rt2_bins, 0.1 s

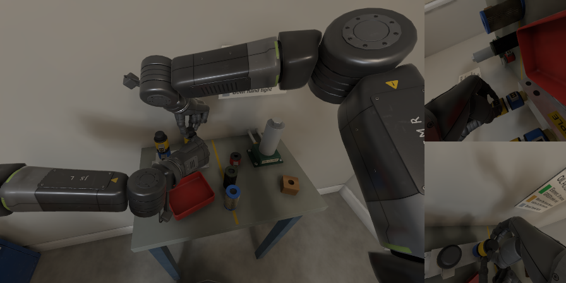R 539 -46 964, -1 0 -100, 78 -62 -1, 25, tips 14 25 124, 24 65 125, 6 65 125, -10 41 57, -22 41 51. L 504 -46 927, 95 -1 -31, 1 100 0, 4, tips 15 -33 124, 16 -60 125, 7 -45 62, -10 -43 56, -22 -42 51. Base. Head -12 38. Camera 135 -18 1308, 69 -17 -70, -21 -98 3

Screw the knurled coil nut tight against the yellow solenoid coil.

0 128 128 128 128 127 170 179 128 128 128 128 128 128 128 129 128 128 128 128 128 128 128 128 128 128 128 128 128 255 128 128 128 128 128 128 128 128 128 128 128 128 128 128 128 128 128 128 128 128
